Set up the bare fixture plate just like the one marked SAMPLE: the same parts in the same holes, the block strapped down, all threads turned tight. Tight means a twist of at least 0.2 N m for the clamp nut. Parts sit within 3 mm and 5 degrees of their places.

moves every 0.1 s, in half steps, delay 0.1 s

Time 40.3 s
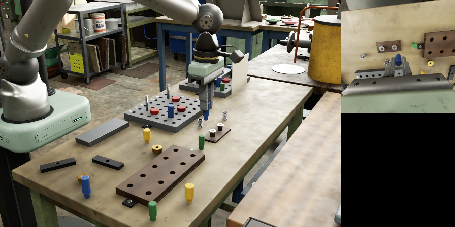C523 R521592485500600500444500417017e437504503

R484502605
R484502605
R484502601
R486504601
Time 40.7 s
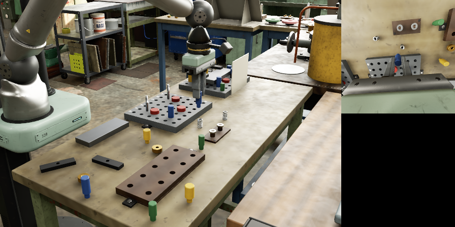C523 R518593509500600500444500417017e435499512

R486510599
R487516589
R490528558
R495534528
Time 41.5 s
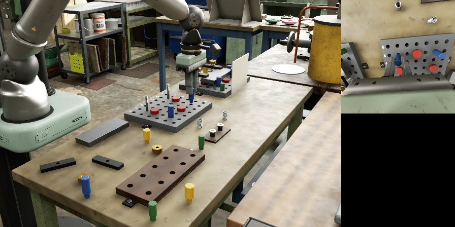C523 R515600534500600500444500417017e436498522

R500502500
R498506500
R498510500
R500512500
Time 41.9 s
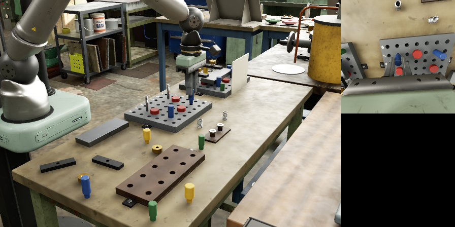C523 R515601534500600500444500417017e436498522

R500518500
R500520500
R500512500
hold
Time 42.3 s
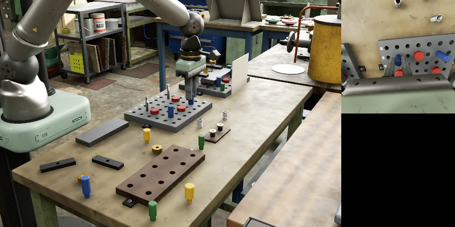C523 R515605534500600500444500417017e438499522

hold
R500502500500500500517
hold
hold
hold
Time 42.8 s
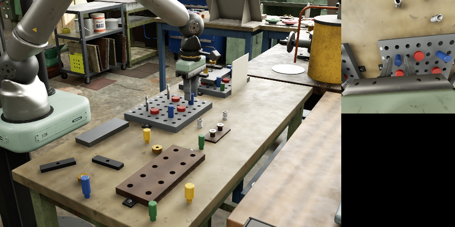C523 R515605534500600500444500417034e438500522

R500486500
R500462498
R491446482
R476446455
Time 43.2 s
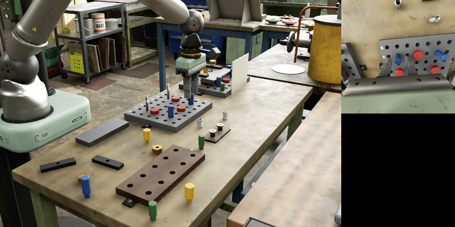C523 R515601533500600500444500417034e436498522

R463462427
R455482412
R451496406500500502508
R451498404
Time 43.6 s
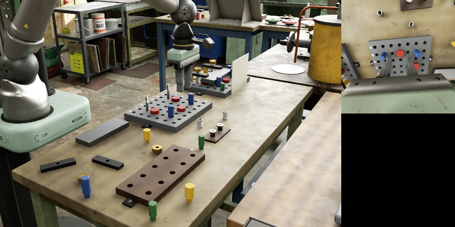C523 R507593519501600500444500417034e426492518

R450500402e463488467
R450500402
R450498402
R453498406
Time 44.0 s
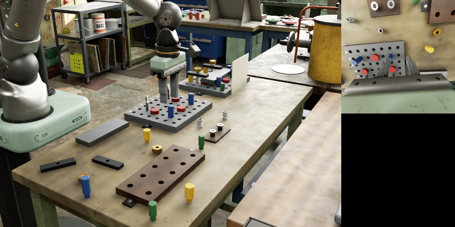C523 R495593498500600500444500417042e418490512

R453498404
R450500402
R451500404
R451500404
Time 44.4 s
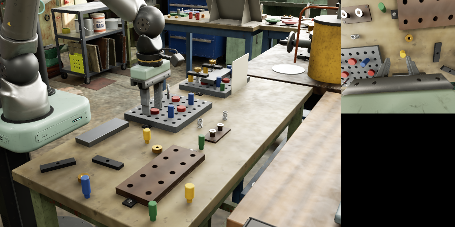C523 R484592477500600500444500417042e412488507

R451498404
R451498404
R451500404
R453500404
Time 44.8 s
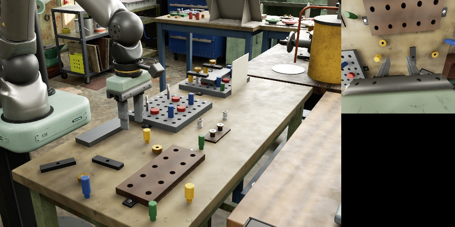C523 R473592455500600500444500417042e408489501

R451498404
R451498404
R453500404
R453504406
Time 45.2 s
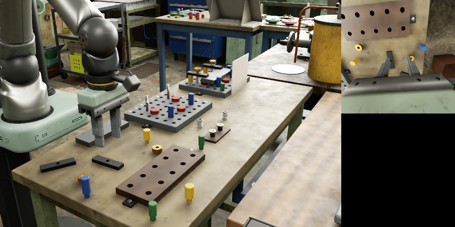C523 R461592434500600500444500417042e406492493

R461514423
R476528453
R489528478
R496514492
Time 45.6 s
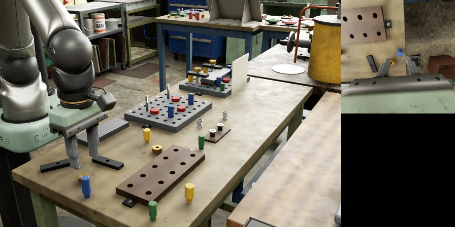C523 R452595418500600500444500417042e405497484

hold
hold
hold
hold
R502522500
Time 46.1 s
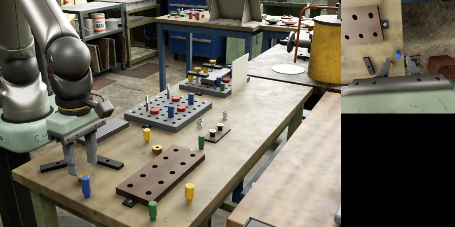C523 R452597417500600500444500417042e405497483

R502542502
R502546500
R500536500500498500500
R500520500
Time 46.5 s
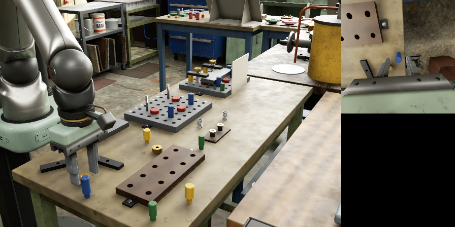C523 R452604417500600500444500417042e406499480

R500506500
hold
R500500500500500500460
R498500500500500500460
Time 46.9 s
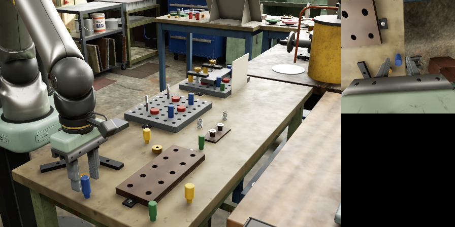C523 R452606417500600500445500417042e407500479

R500500500500500500466
hold
hold
hold
R500476500
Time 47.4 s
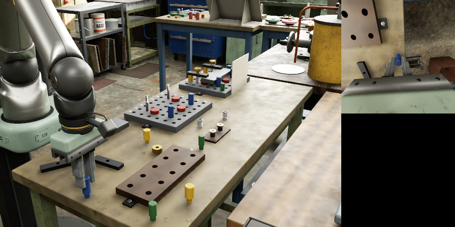C523 R452606417500600500444500417017e407500479

R502450506
R513442534
R528450565
R539466587
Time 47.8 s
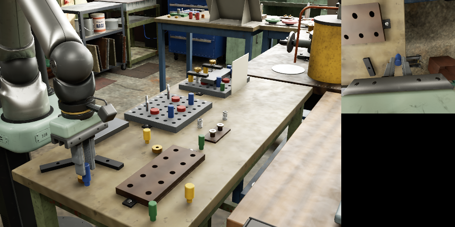C523 R453598420500600500445500417017e406497484

R543482595e498476546
R546490598
R544492599
R546492600
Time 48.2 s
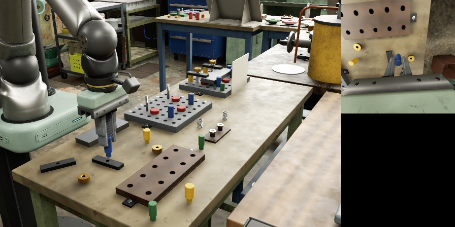C523 R463593440500600500444500417017e406491495

R543492597
R543490597
R544490599
R544490599
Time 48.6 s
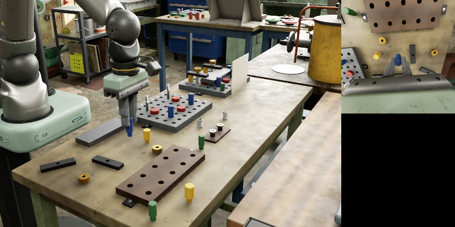C523 R474591462500600500444500417017e407488505

R544492599
R546492598
R546490598
R544490599
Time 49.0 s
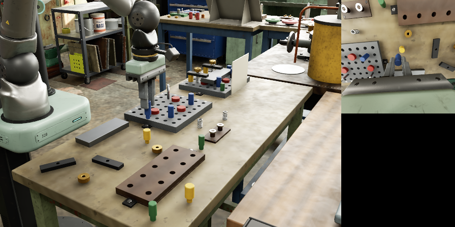C523 R484589484500600500444499417017e410487511

R544492599
R546492598
R546490598
R544490599
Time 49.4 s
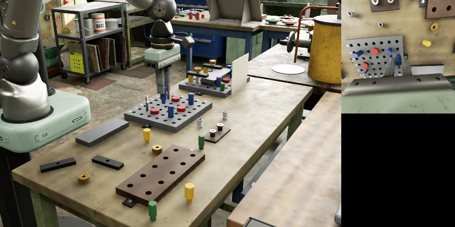C523 R494587505500600500444500417017e415487516

R543492597
R543492597
R544494599
R541502593
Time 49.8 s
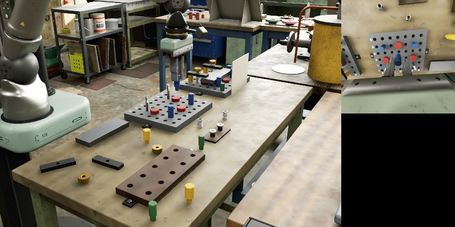C523 R505585527499600500444499417017e422490521

R535514579
R522538549e536522505
R511558520
R504560504
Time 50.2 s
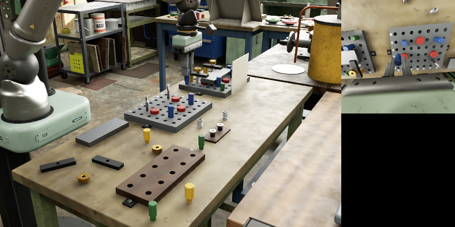C523 R512589544499600499445499417017e432495525

R500548502
R498528500
hold
R500500500
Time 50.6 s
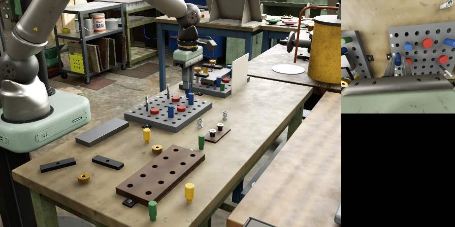C523 R513600544500600500445500417017e436498524

hold
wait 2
R500502500
R500506500
R500510500
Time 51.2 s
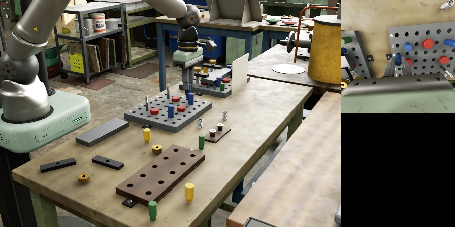C523 R513600544500600500444500417017e436498524

R500512500
R500518500
R500520500
R500514498
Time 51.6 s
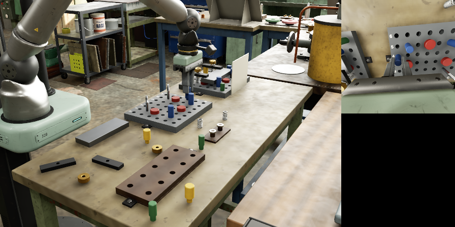C523 R513604544500600500444500417017e437499524

hold
hold
R500502500500500500517
hold
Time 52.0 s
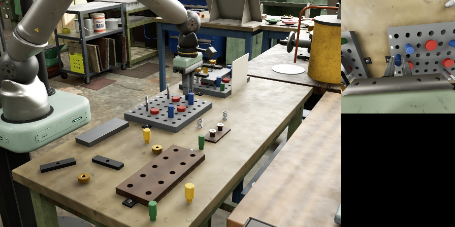C523 R513605544500600500445500417019e438499524

hold
hold
R500488500
R500466500
R501450484
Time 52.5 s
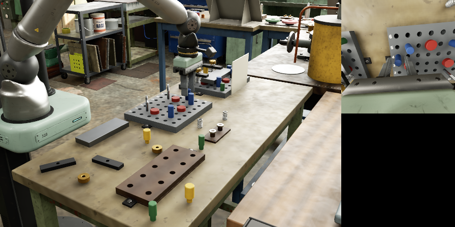C523 R513604544500600500445500417034e438499524

R504446456
R505460428
R507482410
R510498402500500500506
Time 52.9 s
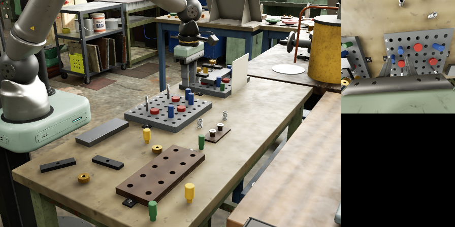C523 R513594535500600500445500417034e433496521

R508502400
R508502398
R508502400
R508502400
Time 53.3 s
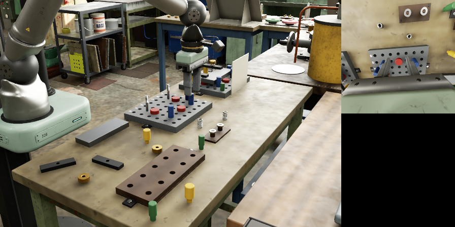C523 R515593513500600500445500417040e432497513

R508502398
R510504400
R510502400
R508504402
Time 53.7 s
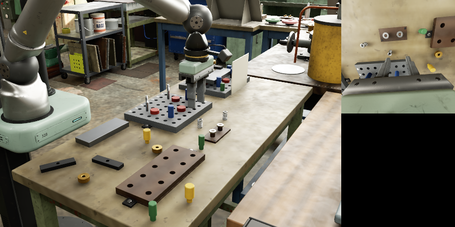C523 R516594490500600500445500417040e434501504

R507508404
R507516422
R504528454
R501526482
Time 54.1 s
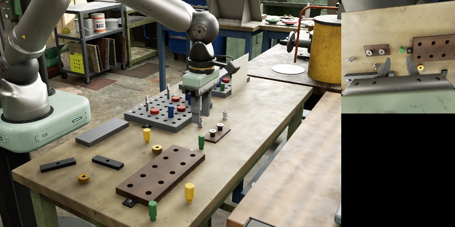C523 R517596470500600500445500417040e436507496

R500514494
R500504498e498502492
hold
hold
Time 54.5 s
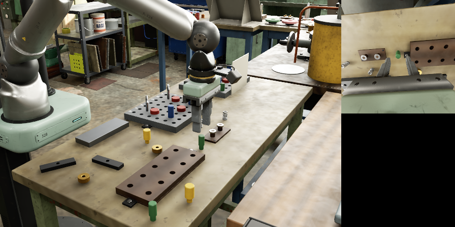C523 R518599467500600500445500417040e437509493

hold
hold
R500520500500502500500
R500540500
